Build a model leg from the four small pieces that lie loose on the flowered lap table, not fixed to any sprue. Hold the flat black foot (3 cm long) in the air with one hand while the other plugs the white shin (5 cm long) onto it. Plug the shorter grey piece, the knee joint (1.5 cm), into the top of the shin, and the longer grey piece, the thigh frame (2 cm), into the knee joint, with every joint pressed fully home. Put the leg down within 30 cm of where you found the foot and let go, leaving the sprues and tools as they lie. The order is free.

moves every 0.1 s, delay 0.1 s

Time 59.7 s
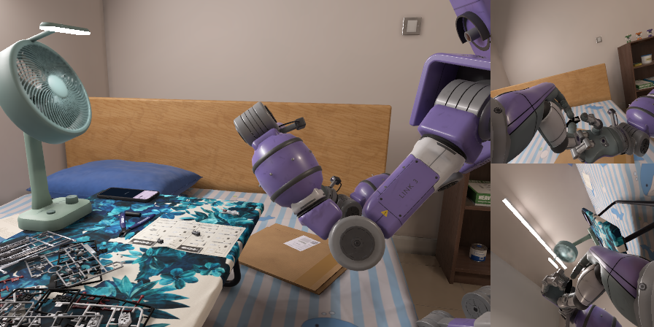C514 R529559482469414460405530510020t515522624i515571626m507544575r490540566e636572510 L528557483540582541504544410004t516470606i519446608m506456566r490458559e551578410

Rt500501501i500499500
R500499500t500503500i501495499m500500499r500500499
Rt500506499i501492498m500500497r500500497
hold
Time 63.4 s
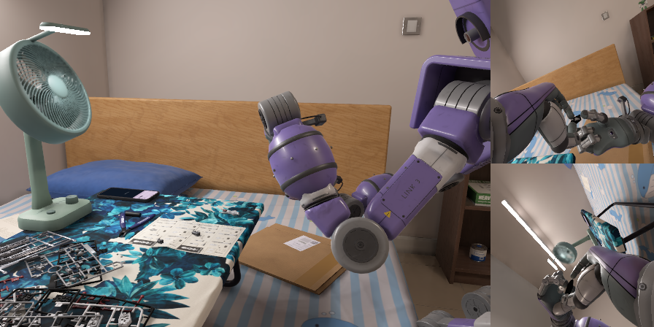C514 R529559482465415461406533511023t515521625i515573626m506543574r490540566e638573511 L527558483517591538510537408003t516469606i519447608m506457568r490458560e551578407

R503500500501504492500
R503500500500503493500e512507502
R502500499500502495500
R501500500501502497500e504501502
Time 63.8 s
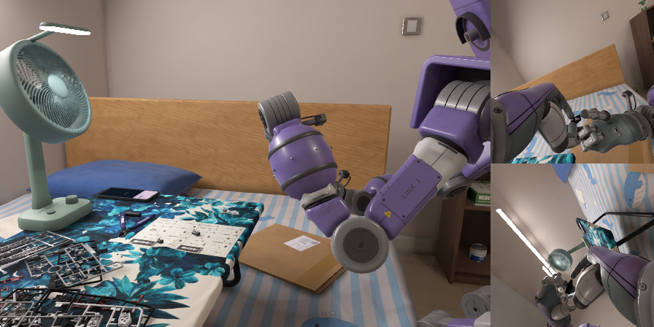C514 R529559482454420463411543517023t515521625i515573626m506543574r490540566e644577512 L527558483517591538510537408003t516469606i519447608m506457568r490458560e551578407

R501500500
R500499499500500500500
R500500499
hold
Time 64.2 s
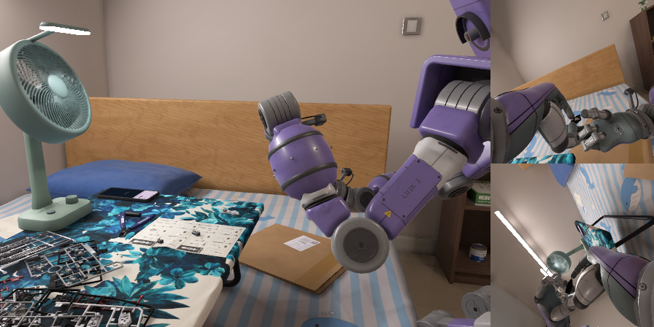C514 R530559482451421463413545519023t515521625i515573626m506543574r490540566e645577513 L527558483517591538510537408003t516469606i519447608m506457568r490458560e551578407

hold
Rt500507500i500494500
hold
Ri500494500
Rt500502499i500497499
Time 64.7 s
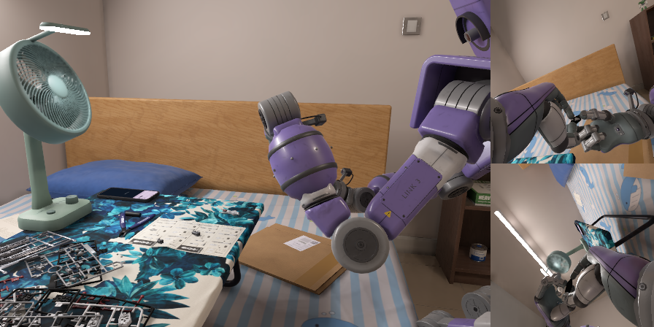C514 R530559482451421463413545518017t515525625i515570626m506543574r490540566e645577513 L527558483517591538510537408003t516469606i519447608m506457568r490458560e551578407

Rt500506498i501493498m500500499r500500499
Rt500507498m500500497r500500497
hold
Rm500500497r500500497 Lt500499500i501504498
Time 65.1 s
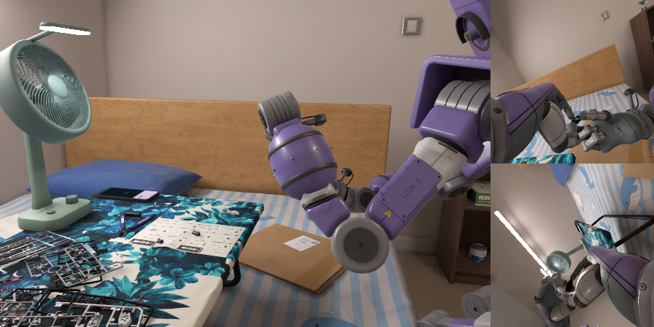C514 R530559482451421463413545518016t515525624i515568625m506544573r490540565e645577513 L527558483517591538510537408002t516469606i519448608m506457568r490458560e551578407

Rm500500497r500500497
Rm500500497
Rm500500497r500501498 Lt501498500i500501500
Ri500498500r500501498
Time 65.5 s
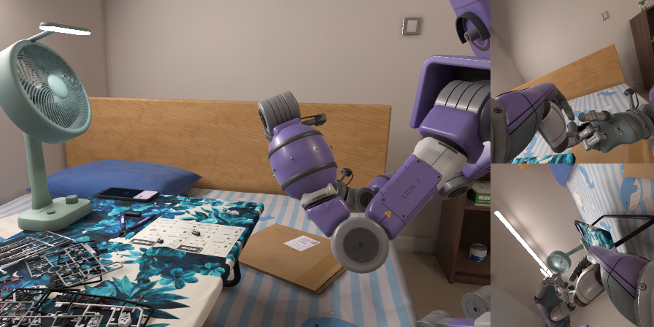C514 R530559482451421463413545518007t515531623i516563624m506543569r490540561e645577513 L527558483517591538510537408000t516468606i520451606m506457568r490458560e551578407

Rt500500501i499500501m500500506r500500506 Lt501496501i499498502m500500507r500502506
Rt500501501 Lt500495500
Ri500499501 Lr500501505
Rt500503500i500497500 Lt500495500
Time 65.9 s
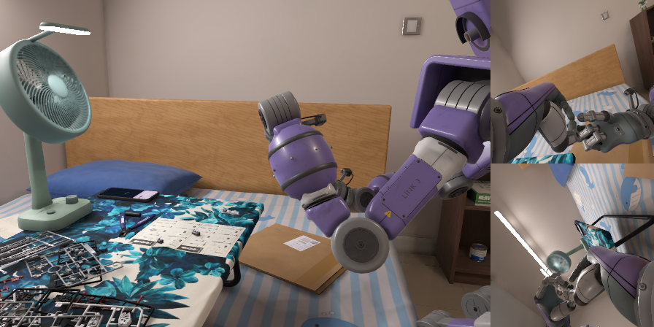C514 R530559482451421463413545518006t515532624i515563625m506543572r490540564e645577513 L527558483517591538510537408000t517465607i519450608m506457573r490460565e551578407

Rt500504500i501496500 Lt500495500
Ri500495500 Lt500495500
Rt499503500 Lt500499499i500501499
Rt500503500i500495500 Lt501498498i501503497m500500498r500500498
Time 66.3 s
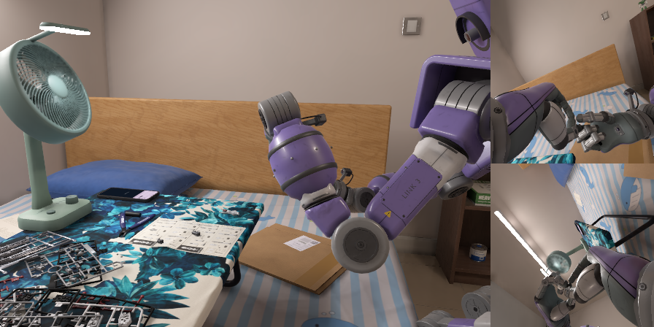C514 R530559482451421463413545518001t515535624i516560625m506543574r490540566e645577513 L527558483517591538510537408000t517460607i519448609m506457575r490460566e551578407

Rt500503500i501494500 Lm500500497r500500497
Rt500503501i501494500 Li501503498m500500497r500500497
Rt500504500i501493499 Lm500500497r500500497
Rt500505500 Lm500500497r500499498
